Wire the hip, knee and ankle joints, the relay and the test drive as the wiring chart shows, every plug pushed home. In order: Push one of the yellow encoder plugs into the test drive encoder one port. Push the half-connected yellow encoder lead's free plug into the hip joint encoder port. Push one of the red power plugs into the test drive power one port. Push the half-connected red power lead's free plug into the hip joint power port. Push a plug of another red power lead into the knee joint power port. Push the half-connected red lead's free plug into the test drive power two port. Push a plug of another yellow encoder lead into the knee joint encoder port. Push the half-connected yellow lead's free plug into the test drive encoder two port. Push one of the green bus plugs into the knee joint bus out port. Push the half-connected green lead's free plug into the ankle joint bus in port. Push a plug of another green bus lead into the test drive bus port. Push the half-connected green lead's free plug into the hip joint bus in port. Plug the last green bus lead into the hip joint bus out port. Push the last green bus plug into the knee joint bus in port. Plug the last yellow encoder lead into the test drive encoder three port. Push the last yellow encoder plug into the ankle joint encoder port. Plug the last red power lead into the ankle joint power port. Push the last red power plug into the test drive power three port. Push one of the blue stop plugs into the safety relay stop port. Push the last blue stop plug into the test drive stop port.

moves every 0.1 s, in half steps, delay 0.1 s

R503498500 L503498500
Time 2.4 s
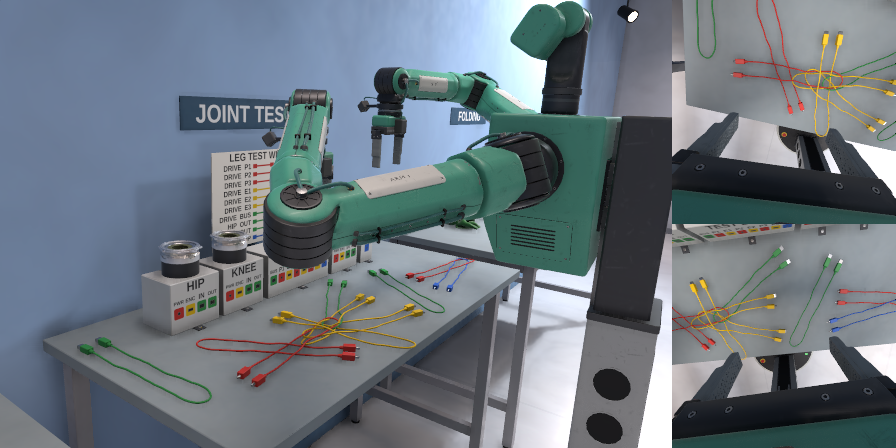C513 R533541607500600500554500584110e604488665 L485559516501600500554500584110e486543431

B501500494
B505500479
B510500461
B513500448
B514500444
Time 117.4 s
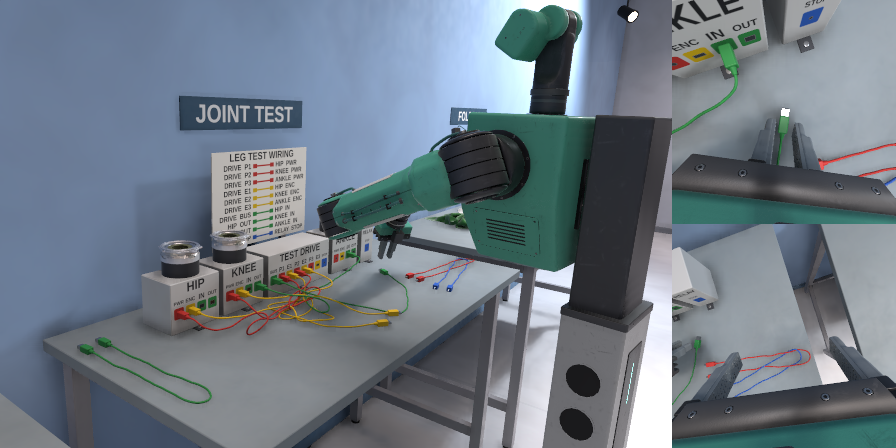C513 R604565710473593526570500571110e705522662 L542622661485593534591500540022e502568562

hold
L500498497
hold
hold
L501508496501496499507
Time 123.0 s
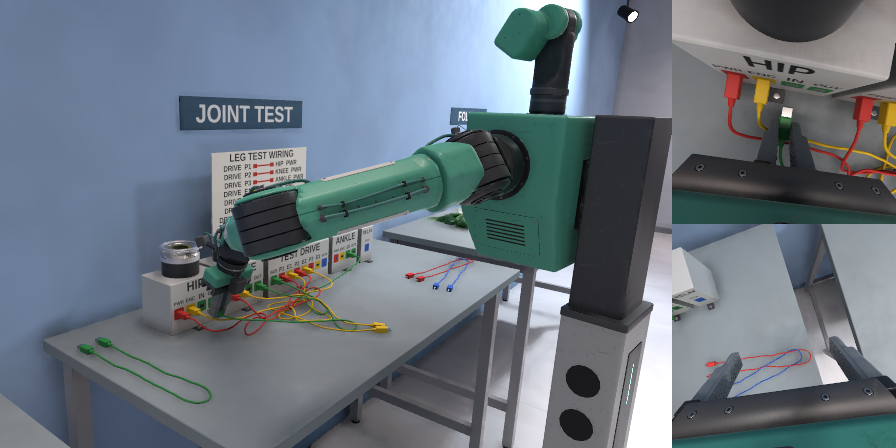C513 R604565710473593527570500571110e705522662 L432625542472593521559500581014e474546444

L490492507501500501500
L485490513
L483494512e491500519
L485498510
L486498509
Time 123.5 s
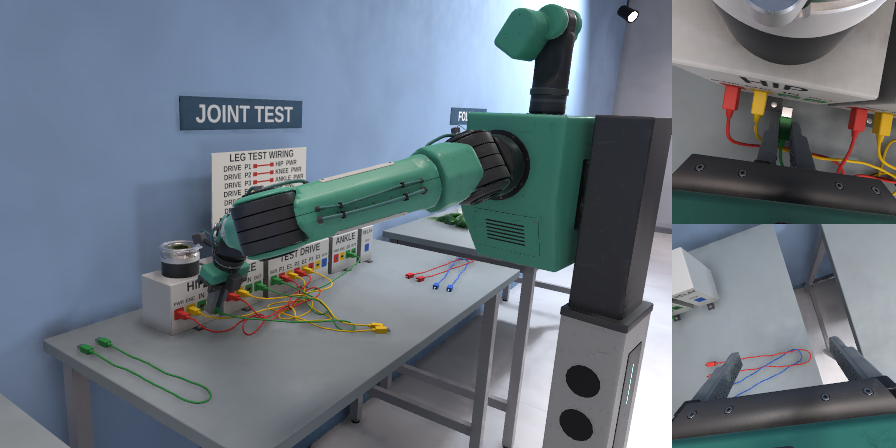C513 R604565710473593527570500571110e705522662 L429624544471593522559500581014e472547447

L487498507
L489498509
L489498509
L486500509
L486500509
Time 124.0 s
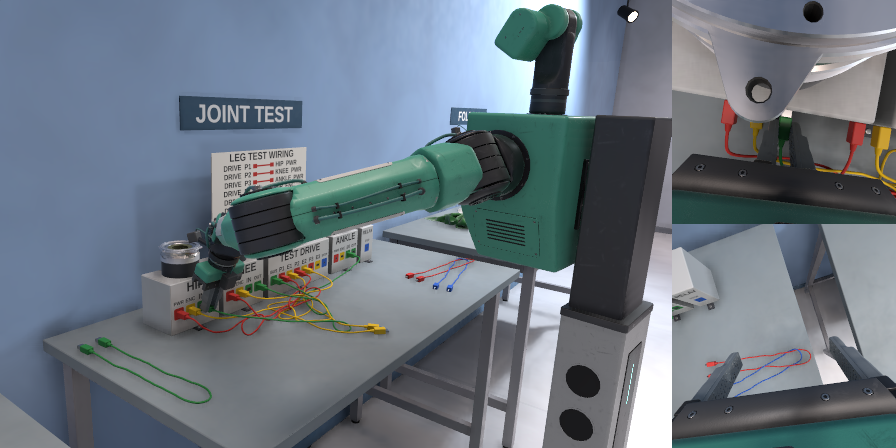C513 R604564710473593527570500571110e705522662 L426624547471593521559500581014e471547449

L486500509
L486500509
L490500507
L492500506
L494500503
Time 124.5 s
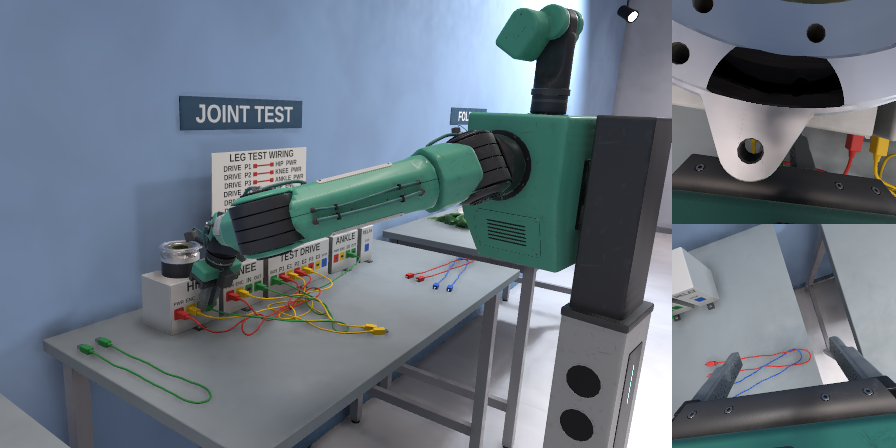C513 R604564710473593527570500571110e705522662 L424624548472594521559500581014e470548451

L497500500
L500500500
L500500500
L500500500
hold
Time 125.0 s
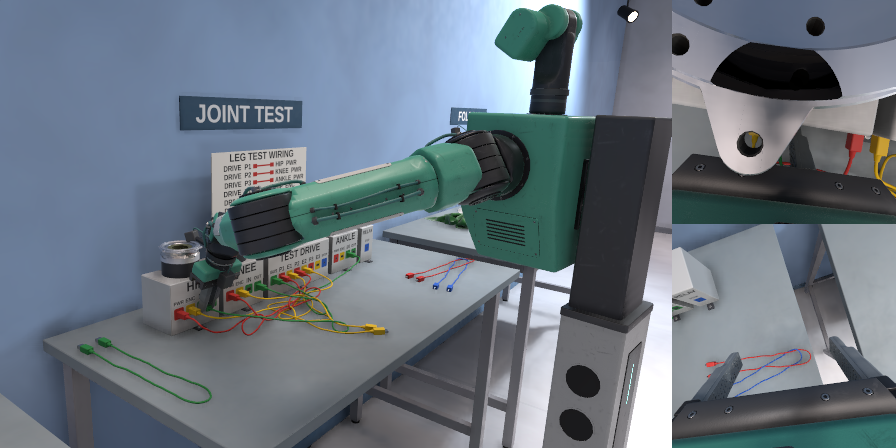C513 R604565710473593527570500571110e705522662 L424624548471593521559500581014e471548451

hold
L500500500500500500514
L500500500500500500508
hold
hold
L504488496
